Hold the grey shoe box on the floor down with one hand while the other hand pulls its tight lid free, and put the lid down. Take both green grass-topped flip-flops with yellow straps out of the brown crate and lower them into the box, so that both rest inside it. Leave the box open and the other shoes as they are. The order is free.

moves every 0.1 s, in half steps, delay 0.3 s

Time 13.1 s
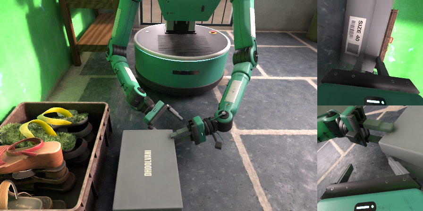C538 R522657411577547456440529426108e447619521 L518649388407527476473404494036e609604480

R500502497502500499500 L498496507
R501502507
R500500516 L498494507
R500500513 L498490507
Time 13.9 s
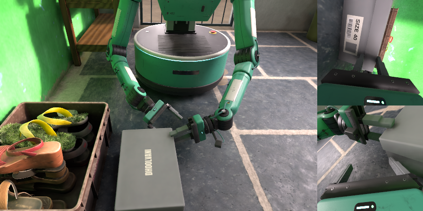C538 R522658413577547456440530426110e447620522 L518647389407528477473404493036e611604480

L501452502
L501448502
L501448502
L500450500
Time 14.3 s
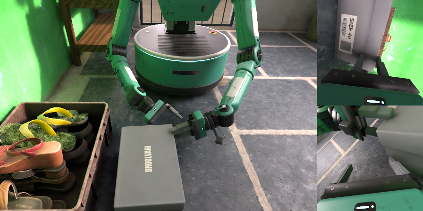C538 R522658413577547456440530426110e446620522 L518640389407528477473404493036e616603479

L500458500
L498474501
hold
hold
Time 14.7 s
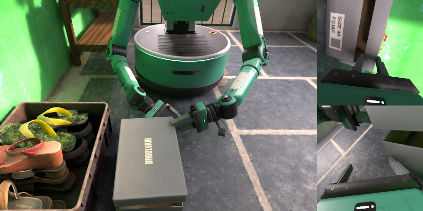C538 R522658413577547456440530426110e446620522 L518630389407528477473404493036e621600478

hold
hold
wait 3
R500486510
R501472517
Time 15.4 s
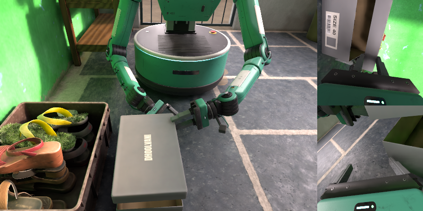C538 R522658413577547456440530426110e446620522 L518629389407528477473404493036e621600478

R499444518
R498416517
R496396511498500501500
R494390505498498504495
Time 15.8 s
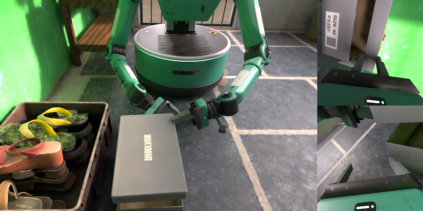C538 R522652415577547456440530426110e444619525 L518629389407528477473404493036e621600478

R473400501497494512500
R452416500495488522494
R433444500492486529500e431456465
R428468499491484533495e429454469 L504498502
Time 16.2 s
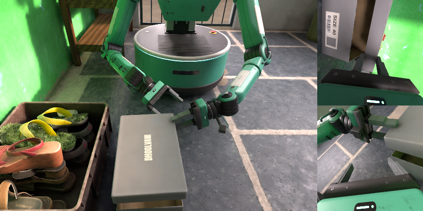C538 R519631417575549457440526425105e438616523 L518629389407528477473404493036e621600478

R425484499490484536500 L524498504
R423488497490484536494 L547500508
R422490498492484535500 L577500513
R422490498492484535494 L593502518
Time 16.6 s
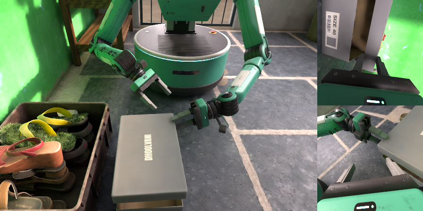C538 R505623417567564461444508418094e424607517 L520629389407528477473404493036e623600478

R423488497490484536500 L605502519
R422488496490484536494 L603500520
R421488497492484535500 L603502520
R421488497492484535494 L602502518
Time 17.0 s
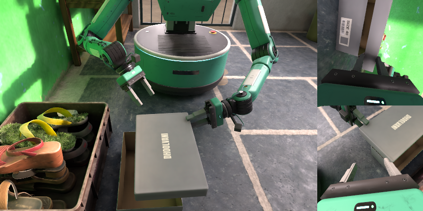C538 R488621416553576463454489412082e413598514 L538629393407528477473404494036e636601484

R421488497490484536500 L603502517
R422488496490484536494 L603504517
R421486497492484535500 L595516519500500500500
R421486497492484535494e464452503 L582530516500500497500e524502530
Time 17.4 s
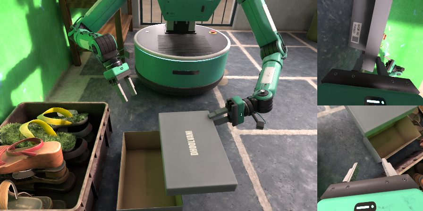C538 R472619415537585463469474409070e404588513 L559630396407528477473404494036e649599492

R419486495490484536500 L557548511499500496500
R421484494490484536494 L532562505499500496500
R422486496490484536500 L511568504501500494500
R419484495489484534495 L501566502499500493500
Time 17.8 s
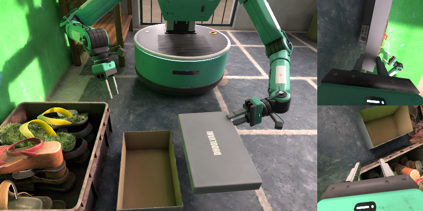C538 R453616414517590460491461408052e397579514 L577638400407530477471405494036e655599499

R419484495489484534500 L500566500499500493500
R421484494492484535494 L499564498499500493500
R422484496492484535500 L500562500
R421484494490486536494 L498556501499500496500
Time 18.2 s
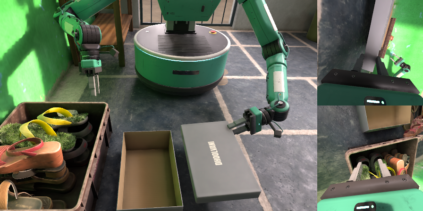C538 R438613413501589455510455411047e391570518 L578651400408533477467406494036e650602498

R420488492490486536500 L500542500
R420496487491486533497 L499526498
R431518478491488527500e494486505 L500514500
R446540471493490521500 L500510500
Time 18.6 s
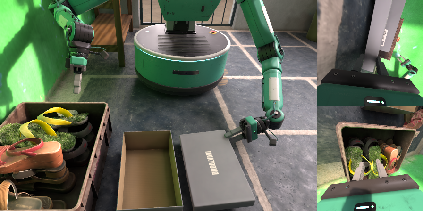C538 R422611412484585449531455416035e387563521 L577662400410536478464407494036e644604495

R468548472
R483540478 L500502500
R496522488
R499506496
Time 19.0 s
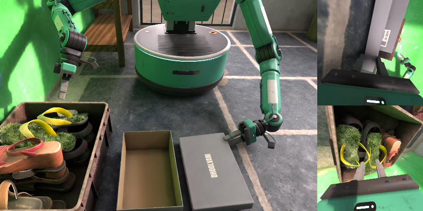C538 R410617407476579444543457421032e387563522 L577665400409535477465407494036e642605495

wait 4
R501496502
hold
hold
hold
L500500500500500497510
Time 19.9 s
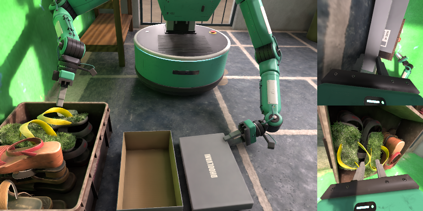C538 R410620405476579444543457421032e388565521 L577665400409535477465407494036e642605495

L500500500500500497508
L500498500
hold
L500498500500500500508
L500498500
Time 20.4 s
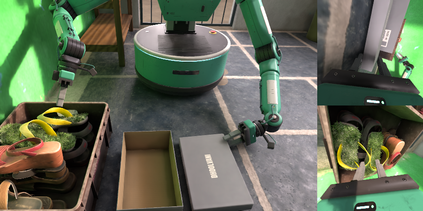C538 R410621405476579444543457420032e388565521 L577665400410536477464407494044e642605495

hold
hold
L503498500
L506498501
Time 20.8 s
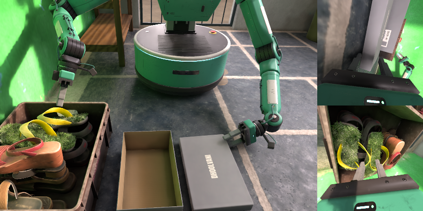C538 R410620405476579444543457421032e388565521 L578665400410537477464407494052e642605495

L510498503
L514498504
L521496507
L529492508
L536474510
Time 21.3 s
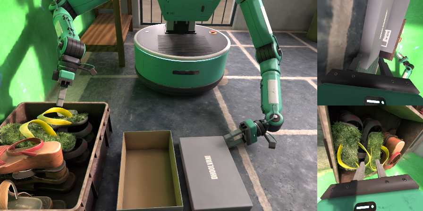C538 R410620405476579444543457421032e388565521 L579665400410537477464407494052e643605495

L539448510
L532420508500500500500
L521400507
L511400504
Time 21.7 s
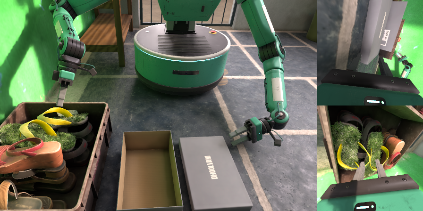C538 R410620405476579444543457421032e388565521 L586660402410537477464407494052e650603499

L507416502
L503444500
L501472502
L500492500
